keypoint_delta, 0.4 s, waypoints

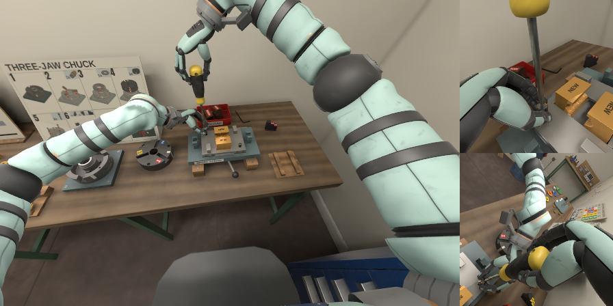R -83 202 390, 1 100 0, -95 1 -30, 25, tips 13 19 104, 20 57 105, 5 58 105. L -84 389 392, 60 79 -12, -20 0 -98, 9, tips 13 -28 105, 20 -49 105, 5 -50 105. Base. Camera 492, 1 80 60, 100 -2 0

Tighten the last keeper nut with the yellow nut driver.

R500503501486501495515500504t502521494i498489497m499489496 L500502501500502509497502491t501491497i499503499m500504498 B500500499
